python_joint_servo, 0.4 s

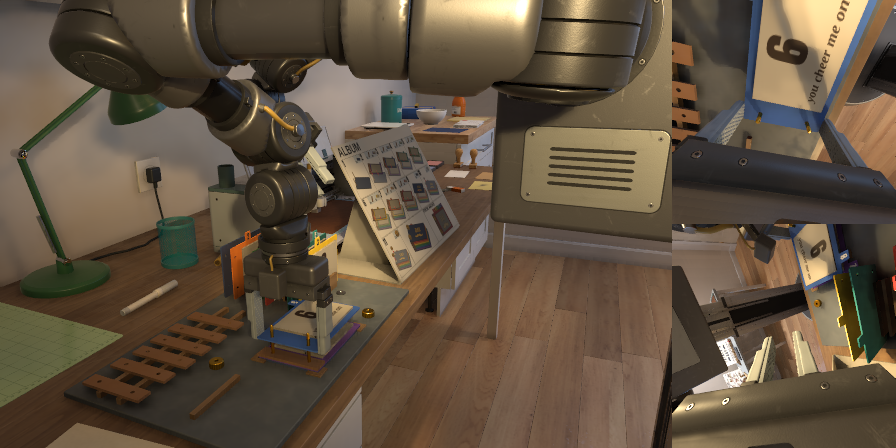R joints 109 0 -141 72 -34 82 96, 474 -57 225, -74 20 -65, 65 -6 -76, 25. L joints 95 17 -124 118 -59 -10 101, 409 148 51, 0 0 -100, -100 -6 0, 99. Torso joints 711. Base. Camera 9 701 422, 48 -83 -29, -87 -49 -2
right.servo_j([1.901, -0.005, -2.454, 1.255, -0.596, 1.428, 1.667])
right.gripper.move(0.025)
left.servo_j([1.655, 0.291, -2.163, 2.065, -1.023, -0.182, 1.758])
left.gripper.move(0.099)
torso.move(0.711)
base.move(0.000, 0.000, 0.000)

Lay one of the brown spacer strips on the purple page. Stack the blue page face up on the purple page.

left.servo_j([1.631, 0.289, -2.170, 2.044, -1.015, -0.199, 1.742])
left.gripper.move(0.088)
